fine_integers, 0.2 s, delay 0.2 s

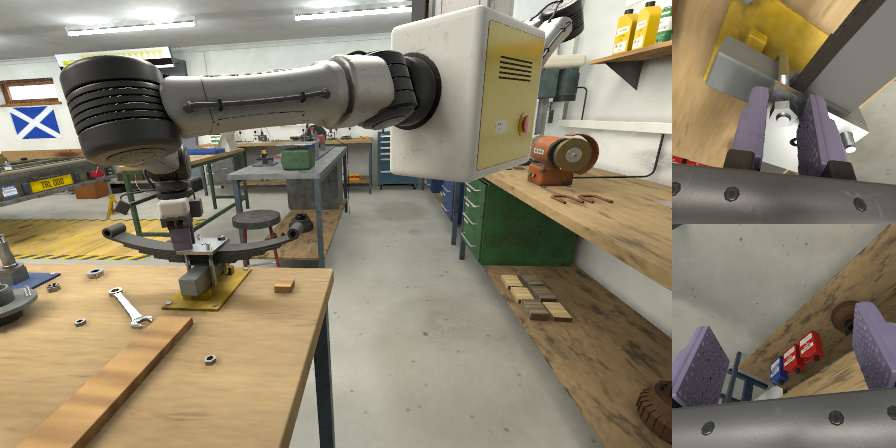R 275 -415 336, 0 0 -100, 0 -100 0, 94. L 398 474 131, 0 0 -100, 86 -50 0, 25. Base. Camera -347 710 383, 70 -65 -30, -69 -72 -4
27452,-41543,33613,31412,-5,-2,9400,39801,47393,13062,-27232,-15660,7,2508,0,0,0

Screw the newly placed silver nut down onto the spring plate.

27472,-41530,33625,31416,-12,3,9400,39872,47402,13157,-19103,-24959,21,8,0,-2,0
